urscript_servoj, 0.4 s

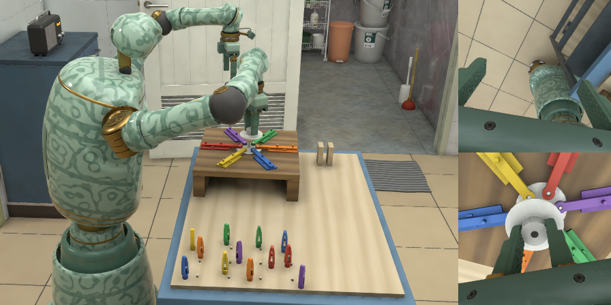R joints 133 33 -98 103 -104 113 -165, 499 -130 175, 0 -1 -100, -28 96 -1, 27. L joints 145 50 -111 94 157 -122 84, 525 298 216, -1 0 -100, 0 -100 0, 110. Torso joints 184. Base. Camera 99 -1628 864, 19 87 -44, 98 -21 1
servoj([2.3146, 0.5737, -1.7048, 1.7914, -1.8181, 1.9725, -2.8748]) # right
rq_move(193) # right
servoj([2.5309, 0.8787, -1.9339, 1.6473, 2.7436, -2.1376, 1.4627]) # left
rq_move(0) # left
set_torso([0.184])
set_base([0.000, 0.000, 0.0000])

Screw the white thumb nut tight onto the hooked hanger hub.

servoj([2.2662, 0.5669, -1.6999, 1.8325, -1.8292, 1.9178, -2.8539]) # right
rq_move(255) # right
set_base([0.000, 0.000, -0.0001])
